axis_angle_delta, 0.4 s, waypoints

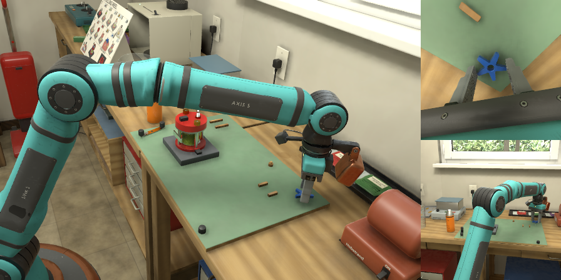R 624 -580 39, -1 0 -100, 86 50 0, 47. Camera -95 -883 621, 64 57 -52, 69 -72 6

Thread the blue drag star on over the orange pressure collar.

position: -1.0 9.4 5.0; rotation: 0.01 -0.01 1.00 30.7; gripper: 3.7
